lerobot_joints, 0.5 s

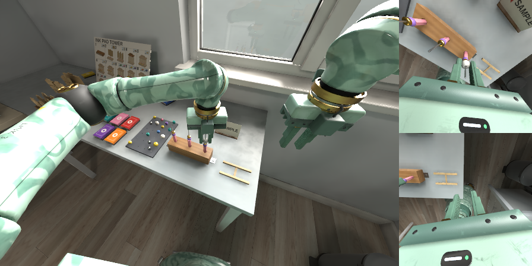R joints 136 47 -108 121 -100 102 -142, 439 -188 212, 0 1 -100, 0 -100 -1, 26. L joints 98 18 -80 99 126 -121 132, 494 32 121, 1 -1 -100, 17 -98 1, 19. Torso joints 204. Base. Camera 206 11 474, 66 9 -74, 14 -99 0
{"right_j1.pos": 136.5, "right_j2.pos": 46.6, "right_j3.pos": -107.7, "right_j4.pos": 120.7, "right_j5.pos": -99.8, "right_j6.pos": 101.7, "right_j7.pos": -141.8, "right_grip.pos": 24, "left_j1.pos": 98.0, "left_j2.pos": 17.6, "left_j3.pos": -80.4, "left_j4.pos": 98.7, "left_j5.pos": 126.2, "left_j6.pos": -121.3, "left_j7.pos": 131.7, "left_grip.pos": 17, "t1.pos": 203.7, "forward.pos": 0.0, "left.pos": 0.0, "turn_left.pos": 0.0}

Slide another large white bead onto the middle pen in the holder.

{"right_j1.pos": 136.5, "right_j2.pos": 46.6, "right_j3.pos": -107.7, "right_j4.pos": 120.8, "right_j5.pos": -99.8, "right_j6.pos": 101.7, "right_j7.pos": -141.8, "right_grip.pos": 24, "left_j1.pos": 99.0, "left_j2.pos": 17.6, "left_j3.pos": -80.5, "left_j4.pos": 98.5, "left_j5.pos": 127.4, "left_j6.pos": -121.5, "left_j7.pos": 131.9, "left_grip.pos": 31, "t1.pos": 203.7, "forward.pos": 0.0, "left.pos": 0.0, "turn_left.pos": 0.0}
